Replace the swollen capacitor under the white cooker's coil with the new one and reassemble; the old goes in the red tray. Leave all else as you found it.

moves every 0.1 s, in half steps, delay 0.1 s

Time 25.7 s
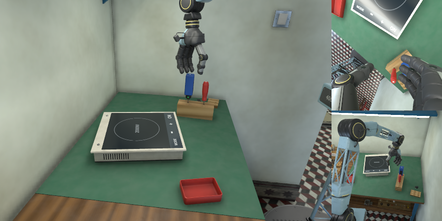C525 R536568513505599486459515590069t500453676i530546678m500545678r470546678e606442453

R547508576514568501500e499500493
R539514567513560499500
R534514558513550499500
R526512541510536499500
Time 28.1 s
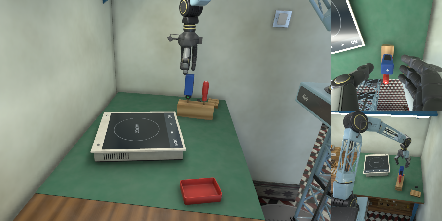C525 R531579533499600497521503598072t500452676i530547678m500546678r470547678e582443455

R517592495499500501500
R506594497
R501584501
R500572500
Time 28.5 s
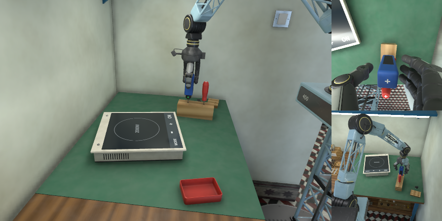C525 R533597533499600496521504598073t500451676i530547678m500547678r470547678e575451461

R500552500
R500536500
R500516500
hold
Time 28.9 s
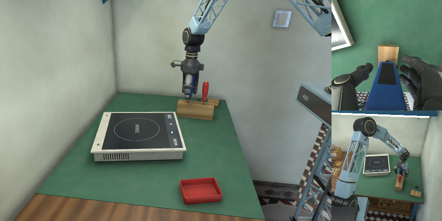C525 R533607533499600496521504598073t500451676i530547678m500547678r470547678e572455464

hold
hold
R499500496t500502500i500498500m500498500r500498500
R500498492501498501500t500505500i500495500m500495500r500495500
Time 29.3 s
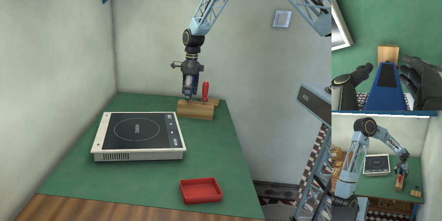C525 R533607533499600497521504598073t500451676i530547678m500547678r470547678e572455464

R500498492
R500498494t500505500i500495500m500499500r500495500
R500500497t500505500i500495500m500501500r500495500
Rt500503500i500499500m500498500r500499500
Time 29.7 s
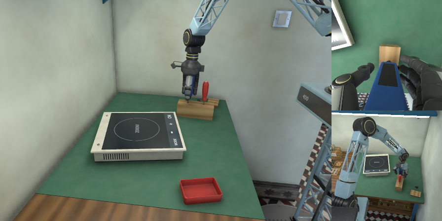C525 R533607531498600497520503598067t500455676i530542678m500545678r470542678e573454463

Rt500510498i500496499m500493499r500496499
Rt500517496i500492498m500488498r500492498
Rt500518495i500491498m500487498r500491498
Rt500495501i500501500m500494500r500501500
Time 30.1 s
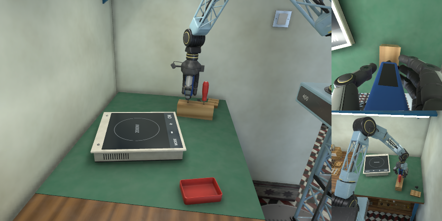C525 R533607532498600497520503598052t500467674i530536677m500543678r470536677e573454463

Rt500488503i500504501r500504501
Rt500486503
R500500500t500493502r500502501
R499500496t500498500m500501500
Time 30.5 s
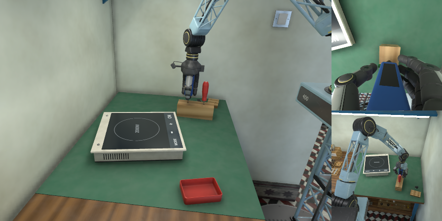C525 R533607531498600497520503598057t500458676i530538678m500538678r470538678e573454463

R500498492499500499500t500501500
hold
hold
Rm500499500
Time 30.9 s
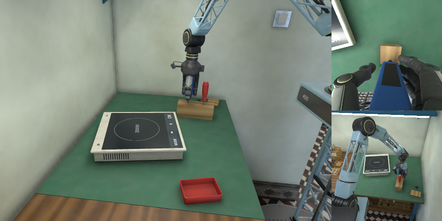C525 R533607530499600497520504598058t500459676i530538678m500539678r470539678e573454462

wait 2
R504492502508502500500
R511484503517502498500m500498500
R511482503517502495500m500499500
R508488503514502495500
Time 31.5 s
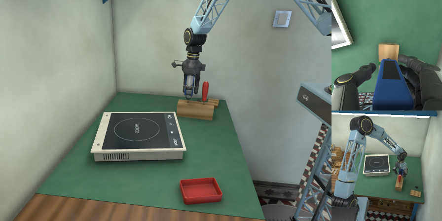C525 R535604531500600505521495598056t500459676i530538678m500538678r470538678e573452456

R506494503509500498500
hold
hold
hold
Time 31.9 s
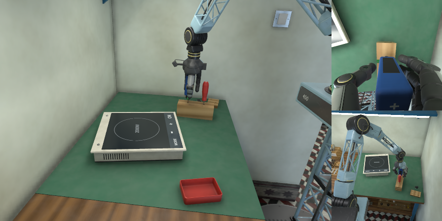C525 R536603531501600509521491597056t500459676i530538678m500538678r470538678e573451453

Rt500502500i500499500m500498500r500498500
Rt500506500i500495500m500495500r500495500
Rt500509500i500492500m500491500r500491500
Rt500511500i500489500m500489500r500489500
Rt500504500i500498500m500499500r500498500
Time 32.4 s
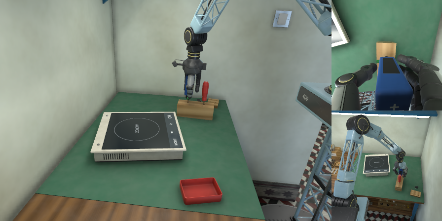C525 R536603531501600509521491597044t500465676i530533678m500532678r470532678e572451453

R500500500t500507498i500498499m500497499r500498499
Rt500516494i500493498m500492497r500494498
Rt500526489i500487496m500485495r500487496
Rt500526489i500486496m500484495
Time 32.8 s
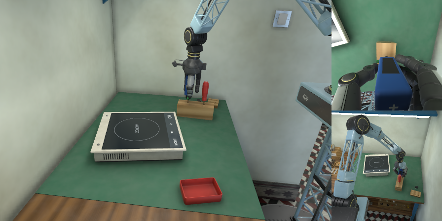C525 R536603531501600509521491597037t500470675i530530677m500531678r470526677e572452453

Rt500526490i500483496m500481495r500490497
Rt500524491m500480495
hold
Ri500482495m500479494r500499500
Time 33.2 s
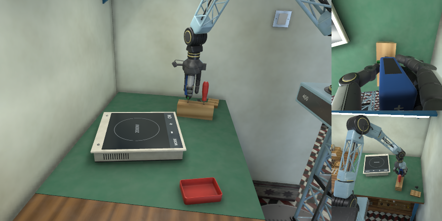C525 R536604531501600509521491597036t500473674i530531678m500532678r470515673e572452453

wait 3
R501496499
hold
hold
R501466499
R501434499
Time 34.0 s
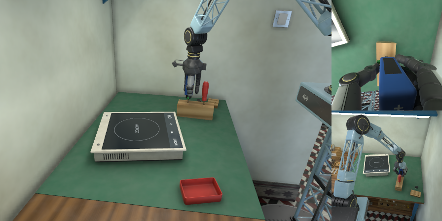C525 R536599531501600509521491597036t500473674i530530678m500532678r470514674e573450452

R501406499
R503398503
R506414519e531472483
R511442539
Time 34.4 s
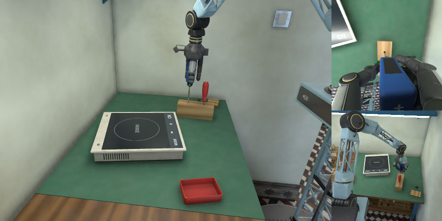C525 R537581533501600509521491597036t500473674i530530678m500532678r470514674e582442447

R512474564
R513492580
R489498569
R454498542
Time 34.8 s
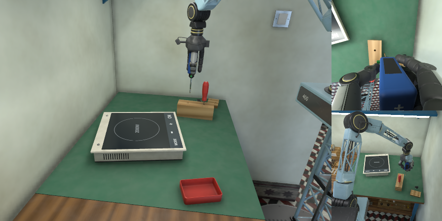C525 R538578547501600509521491597036t500473674i530530678m500532678r470514674e580445455

R416498511
R391500490
R381498475
R380498468
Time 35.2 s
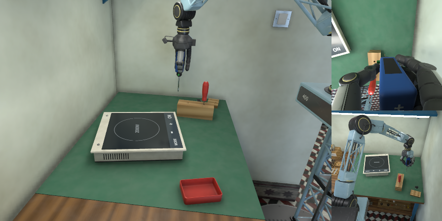C525 R516578547501600509521491597036t500473674i530530678m500532678r470514674e571454455

R379498467
R379498467500502500500
R380498468
R381498467t500523492i500481494
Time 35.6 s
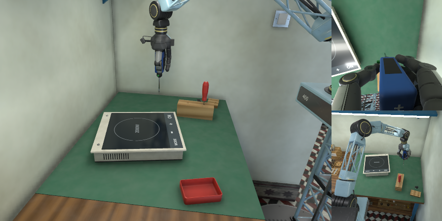C525 R486578539503600508522491597036t500473674i530530678m500532678r470514674e560466454

R381498464
R383498460
R390500446e459568491
R400500428
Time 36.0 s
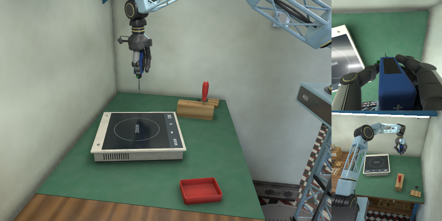C525 R464578530503600508522491597036t500473675i530530678m500532678r470514674e550482454

R416502409
R433502399t500522492i500482495
R449502390
R462504383
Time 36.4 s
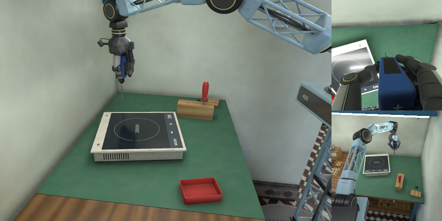C525 R448579508502600508522491597036t500472675i530530678m500532678r470514674e546489446

R469502391
R474502405t500521493i500483495m500480494r500501501
R481502431
R487500453
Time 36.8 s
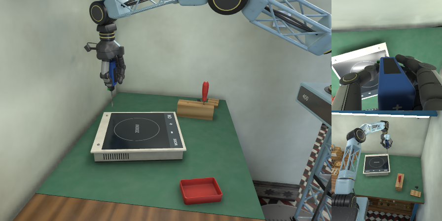C525 R442581488502600508522491597036t500472675i530530678m500531678r470515674e545489435

R494498476
Rt500520493i500484495m500481495
Rr500501500
Rt500519493
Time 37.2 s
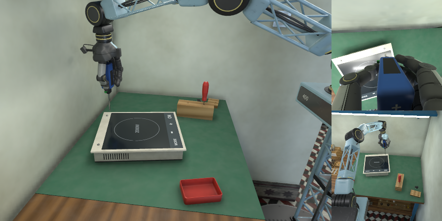C525 R442581484502600508522492597036t500472675i530530678m500531678r470516675e544489433

R501496501
hold
R493498501
R480502505499500499500
R478508506
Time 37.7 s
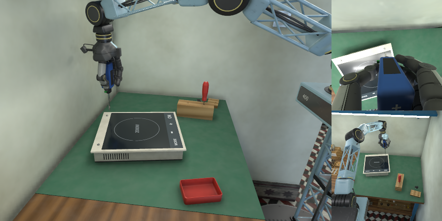C525 R441581484502600508522492597036t500472675i530530678m500531678r470516675e543492435

R488512505
R497510500
R501512499
R500514500
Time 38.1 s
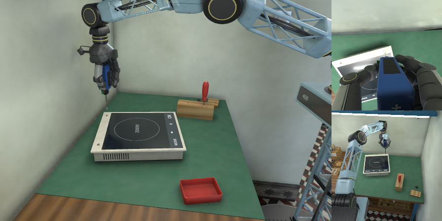C525 R438583485503600507521492597036t500472675i530530678m500531678r470516675e542496437

R500510500
R500506500
R500506500
R500506500
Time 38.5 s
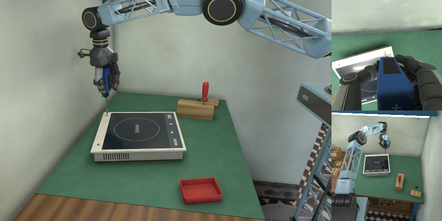C525 R438587485503600507521492597036t500472675i530530678m500531678r470516675e542497437

R501508499
R501512499
R500516500
hold
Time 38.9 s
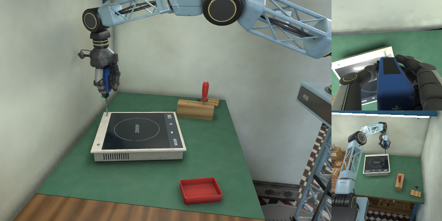C525 R438587485502600508521492597036t500472675i530530678m500531678r470516675e542497437

R501510501
Rt500520493i500483495m500480494r500499500
hold
hold
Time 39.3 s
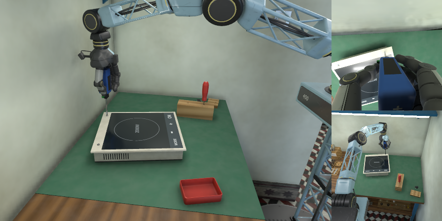C525 R438587485502600507521492597036t500472675i530530677m500531678r470516675e542497437

hold
R500512500
hold
hold
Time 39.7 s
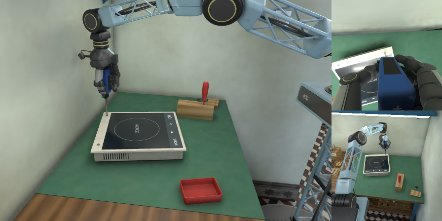C525 R438587485502600507521492597036t500472675i530530677m500531678r470516675e542497437

hold
R501514501
hold
hold
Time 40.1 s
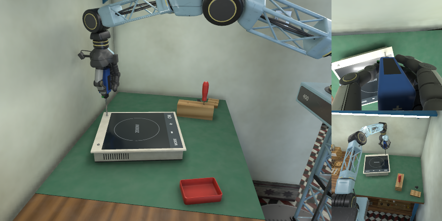C525 R438587485502600507521492597036t500472675i530530677m500531678r470516675e542496437

hold
hold
hold
R500514500
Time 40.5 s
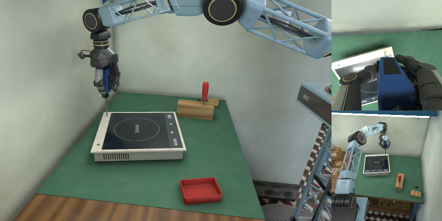C525 R438587485502600507521492597036t500472675i530530677m500531678r470516675e542496437

hold
hold
hold
hold
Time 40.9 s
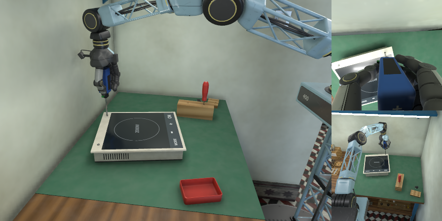C525 R438587485502600508521492597036t500472675i530530677m500531678r470516675e542496437

R501514501
hold
hold
hold
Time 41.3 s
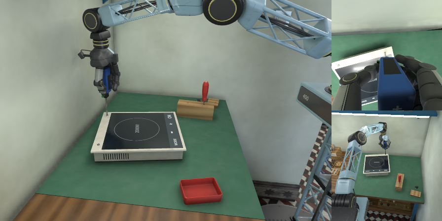C525 R438587485502600507521492597036t500472675i530530677m500531678r470516675e542496437

hold
hold
hold
hold
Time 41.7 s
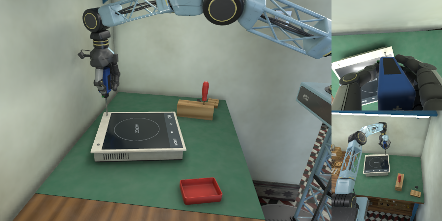C525 R438587485502600507521492597036t500472675i530530677m500531678r470516675e542496437

hold
hold
hold
hold
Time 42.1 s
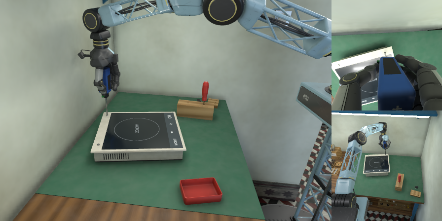C525 R438587485502600507521492597036t500472675i530530677m500531678r470516675e542496437

R500504500
R501494501
R500484503
R500474500
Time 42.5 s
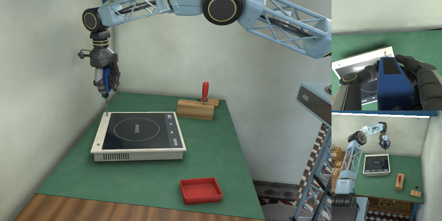C525 R438586485502600507521492597036t500472675i530530677m500531678r470516675e542496437

R500470500
R500476494t500519494
R503486473
R507492442
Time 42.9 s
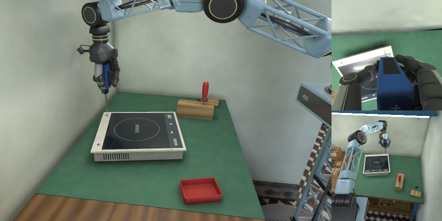C525 R438581484502600507521492597036t500472675i530529677m500531678r470516675e543493436

R509492411
R513494392
R515498385i500485495m500482494r500501500
R516500383
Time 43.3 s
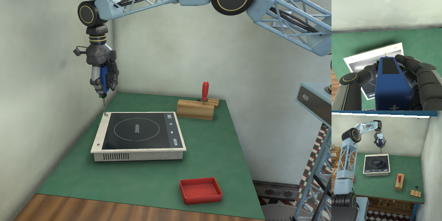C525 R441581461502600507521492597036t500471676i530529677m500530678r470516675e546486421

R517502382
R519504383e522482426
R518506395e520488433
R514506412e517492447
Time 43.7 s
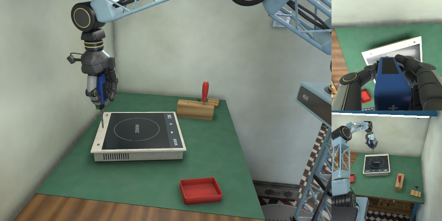C525 R444582439502600507522492597036t500471676i530529677m500530678r470516675e551481405

R513504437
R509502457
R505500479
hold
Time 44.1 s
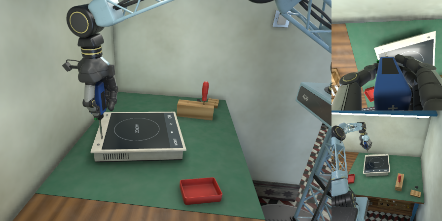C525 R446583426502600508522492597036t500471676i530529677m500530678r470516675e553480399

hold
hold
hold
R500498500
hold
